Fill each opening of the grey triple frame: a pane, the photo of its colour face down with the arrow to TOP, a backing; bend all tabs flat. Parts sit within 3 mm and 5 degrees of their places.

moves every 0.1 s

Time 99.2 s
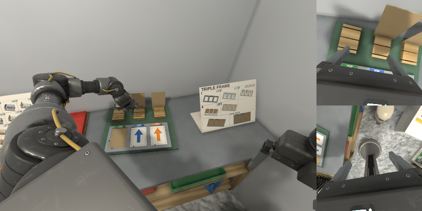C541 R568583278500600500574500433110e589476228 L452653421495582557600500509110e403569355 E542541

L523486544533500503500
L521489541532500503500
L519492537530500503500
L515493533527500503500e522520507
L512494527522500502500
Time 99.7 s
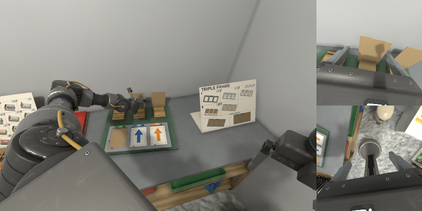C541 R568583278500600500574500433110e589476228 L462648439491545589600500510110e410578357 E542541

L510494521517501502500
L506497513511501502500
L503498507506501501500
hold
L500499500501500500500
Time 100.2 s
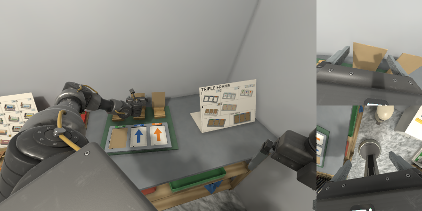C541 R568583278500600500574500433110e589476228 L464647444492533594600500509110e417582359 E542541

L501500500
hold
hold
hold
L500500500
L499501505
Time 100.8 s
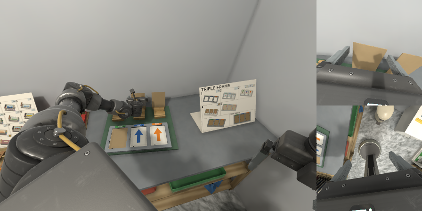C541 R568583278500600500574500433110e589476228 L464647444492532594600500509110e417583359 E542541

L499503511
L499503511
L500503508
hold
hold
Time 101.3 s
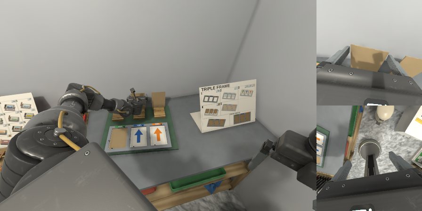C541 R568583278500600500574500433110e589476228 L464648449492532594600500509110e419584360 E542541

hold
hold
hold
L500500500500500500485
L500499500
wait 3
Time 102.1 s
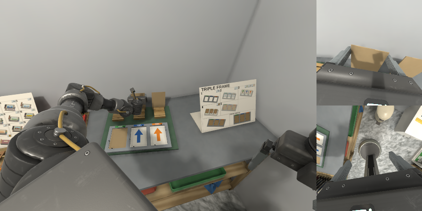C541 R568583278500600500574500433110e589476228 L464648449492532594600500509099e419584360 E542541

hold
L500500500500500500494
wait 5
L500497500
L500492500
L500485501
L500480501
L501480497496500499500
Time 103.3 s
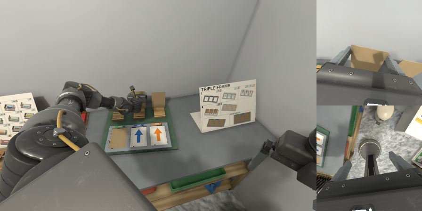C541 R568583278500600500574500433110e589476228 L464643449492532594600500509099e417581360 E542541

L502484488489501499500
L503491479482501498500
L503498474477501497500
L502504472475501497500
L502511468471501497500
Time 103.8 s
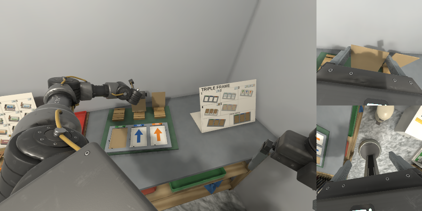C541 R568583278500600500574500433110e589476228 L465639440495558581600499507099e410574359 E542541

L503518463468501497500
L503523458466501496500
L503526455466501496500
L504531451466501496500
L505534448467500496500
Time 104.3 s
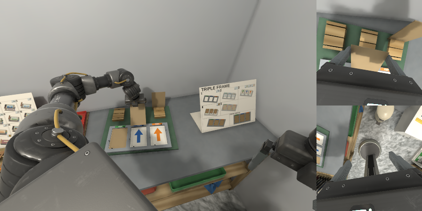C541 R568583278500600500574500433110e589476228 L467651419501592539600496506099e415574361 E542541

L505537447468500496500
L506538450471500496500e516512504
L505533460477501497500
L503523472485500498500
L502514483491500499500e506504501
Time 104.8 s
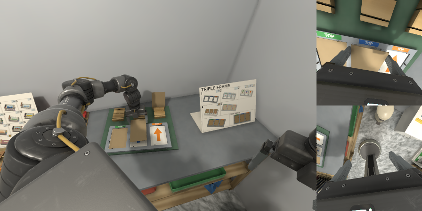C541 R568583278500600500574500433110e589476228 L469667398507600498600494507099e421580362 E542541

L500507491496500499500e503497503
L500502496e501498502
Le499500500
hold
hold
hold
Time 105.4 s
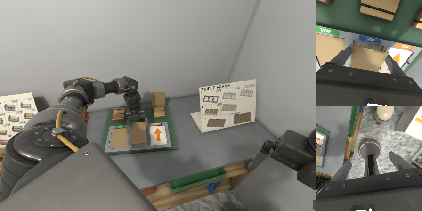C541 R568583278500600500574500433110e589476228 L469669395507600494599493508099e421579362 E542541

L500505501499500500500
L500510501
L500513500
L500512499
L500507497
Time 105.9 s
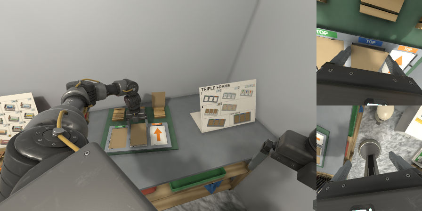C541 R568583278500600500574500433110e589476228 L469673395507599493599493508099e423581362 E542541

L498503495
L498502495499499504500
L499504497497499507500
L501506499496499505500
L502506500495500502500e515500504
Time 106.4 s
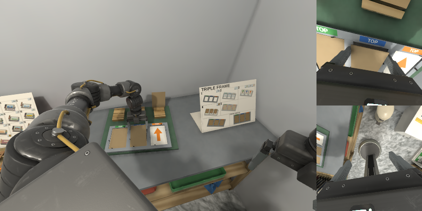C541 R568583278500600500574500433110e589476228 L468675394502599490600499509099e427583363 E542541

L501504500
hold
hold
hold
hold
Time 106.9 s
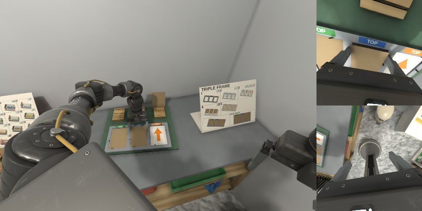C541 R568583278500600500574500433110e589476228 L468676394501599487600500509099e430583364 E542541

L500500500500500500511
hold
hold
hold
hold
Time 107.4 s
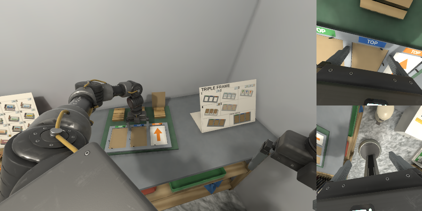C541 R568583278500600500574500433110e589476228 L468676394501599487600500509110e429583364 E542541

L500500500
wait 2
L500495500
L500486500e497489503
L503477505504500500500e494484504
L509472514510500501500e493482503
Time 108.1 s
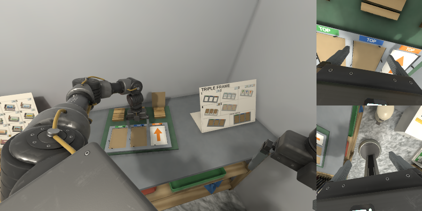C541 R568583278500600500574500433110e589476228 L469670395501600491600500509110e428579364 E542541

L516470525519500502500
L523471536526500503500
L527473542531500503500
L528475545533500503500
L528477545533500503500
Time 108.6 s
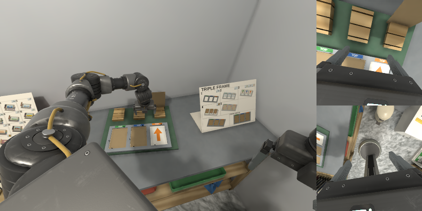C541 R568583278500600500574500433110e589476228 L481657415497593537600500509110e429574366 E542541

L528480545533500503500
L529483545534500503500
L528486545534500503500
L528489544534500503500
L525491542533500504500
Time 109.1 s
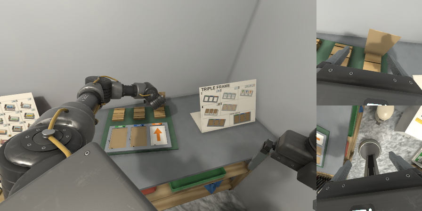C541 R568583278500600500574500433110e589476228 L495649437493558581600500509110e439579367 E542541

L521492536528500503500
L516493527522501502500
L511495518515501501500
L506497510509501501500
L503499505
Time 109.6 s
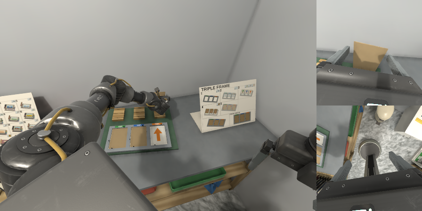C541 R568583278500600500574500433110e589476228 L501647447492533594600500509110e451580368 E542541

L501499502
hold
hold
L500501506
L500502512
L500503512
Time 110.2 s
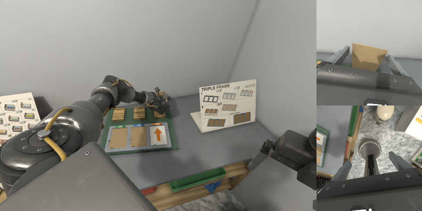C541 R568583278500600500574500433110e589476228 L502647450492532594600500508110e453581368 E542541

L500502508501500500500
L500501504
hold
hold
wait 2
L500500500500500500485
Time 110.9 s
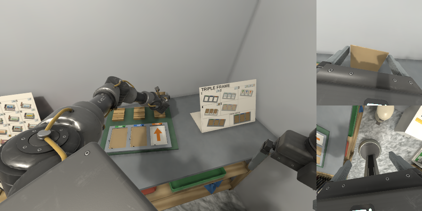C541 R568583278500600500574500433110e589476228 L502648452492532595600500508110e455582368 E542541

hold
hold
hold
hold
L500500499499500500494
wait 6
L500497500
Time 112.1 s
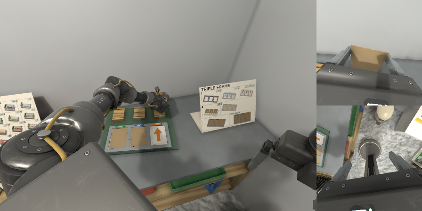C541 R568583278500600500574500433110e589476228 L502648452492532594600500508099e455582368 E542541

L500492500
L500485501
L500479501
L499480497496500500500
L499484487489500499500
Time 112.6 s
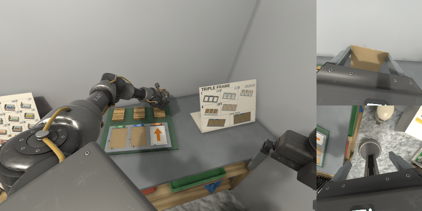C541 R568583278500600500574500433110e589476228 L501641452492534594600500508099e451578369 E542541

L499491477481501498500
L499499470474501497500
L498508465469501497500e494501499
L497516461467501496500e501499500
L497521457466501496500e505497501
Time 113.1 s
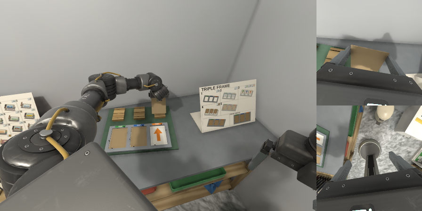C541 R568583278500600500574500433110e589476228 L501642437497570571600498506099e444577369 E542541

L498526454466500496500
L499530451466500496500
L499534448466501496500e508504500
L499536447467501496500e509500501
L500538448470501496500e510498502
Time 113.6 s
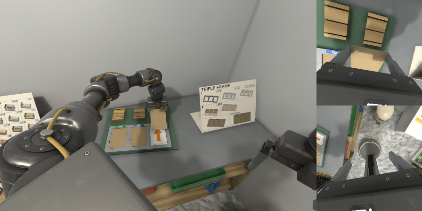C541 R568583278500600500574500433110e589476228 L500657413503597522600495506099e446577369 E542541

L500534455475500497500e509501500
L500527466482500497500e508506500
L500518479488500498500
L500510488494500499500
L500505494497500500500
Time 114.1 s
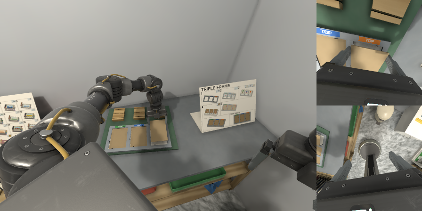C541 R568583278500600500574500433110e589476228 L500668399507600494599493508099e450579368 E542541

hold
hold
hold
L500506501
L500512501500499499500
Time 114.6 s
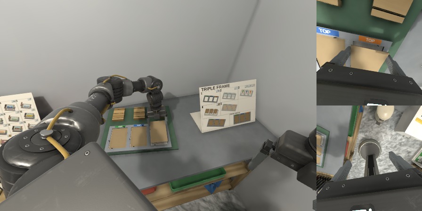C541 R568583278500600500574500433110e589476228 L500670398507600493600494508099e450580368 E542541

L501514500
L501511500
L500507497
L498503494500500501500
L498502495500500504500
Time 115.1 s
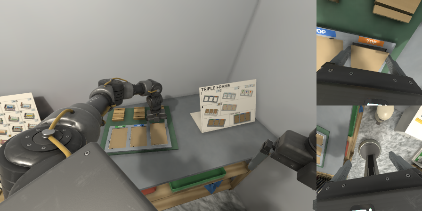C541 R568583278500600500574500433110e589476228 L499675397507600493599494509099e451582368 E542541

L499504498499499507500
L500505500498499505500
L501505500497500502500
hold
hold
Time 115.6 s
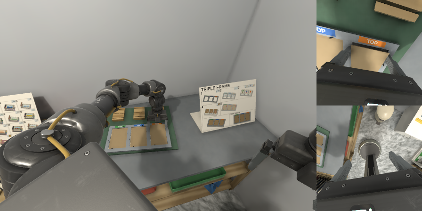C541 R568583278500600500574500433110e589476228 L499676397501599489600500509099e457583367 E542541

hold
L500501500500500500511
hold
hold
hold
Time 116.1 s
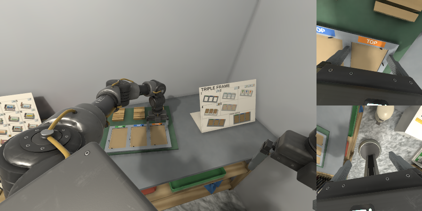C541 R568583278500600500574500433110e589476228 L499676397501599489600500509110e458583367 E542541

hold
hold
hold
hold
L499496500
L499488501
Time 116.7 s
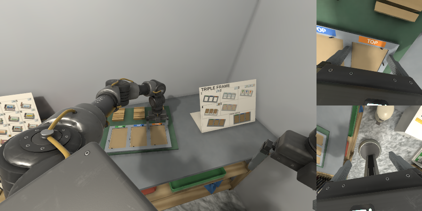C541 R568583278500600500574500433110e589476228 L499676397501599489600500509110e458583367 E542541

L501483502501500500500
L502483503e498486504
L502488501e500488503
L501493501
L501498500
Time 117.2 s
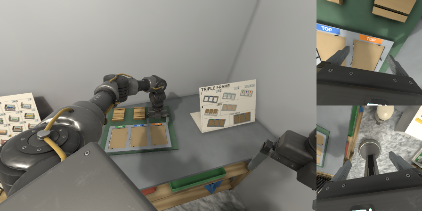C541 R568583278500600500574500433110e589476228 L500670398501600490600500509110e456578369 E542541

hold
hold
L500499501501500500460
L502498503502500500460
L504497507503500500460
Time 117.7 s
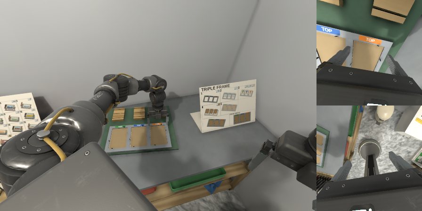C541 R568583278500600500574500433110e589476228 L501669399501600492600500509099e457578369 E542541

L506497509503500501460
L507499511504500501460
L507503511504500501460
L506506509504500500460
L504508507503501500460
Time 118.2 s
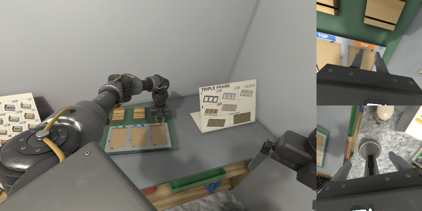C541 R568583278500600500574500433110e589476228 L503670403500600498600500509027e461578369 E542541

L503507505502501500466
L502505504
L501504502501500500500
L501503501
hold
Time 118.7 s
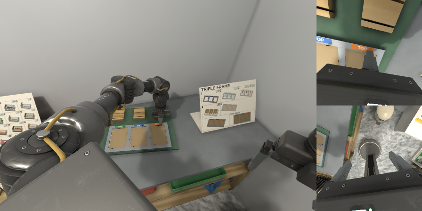C541 R568583278500600500574500433110e589476228 L504673405500600500600500508000e463579368 E542541

L501500501
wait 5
L500500499
hold
hold
hold
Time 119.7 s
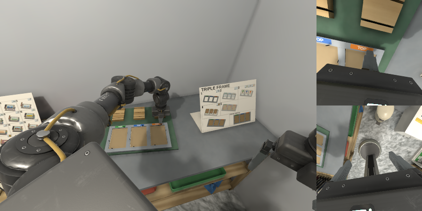C541 R568583278500600500574500433110e589476228 L505673405500600500600500508000e464580368 E542541

L500503497
L500506494
L500506491
L500505489
L501509486
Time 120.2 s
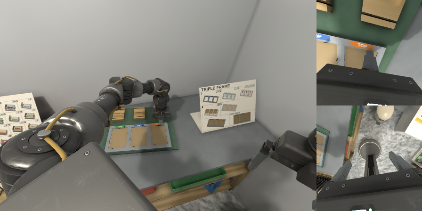C541 R568583278500600500574500433110e589476229 L505674402500600500600500508000e462580368 E542541

L501512486
L500513491
L501509495
L505495494
L511483489500500500500
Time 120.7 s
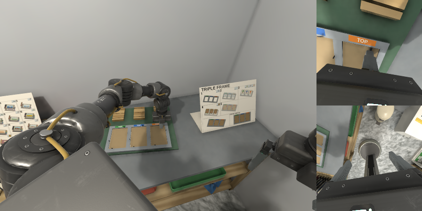C541 R568583278500600500574500433110e589476228 L506676397500600500600500508000e460583367 E542541

L522483483
L528492479
L519502483
L504506493
L494507498
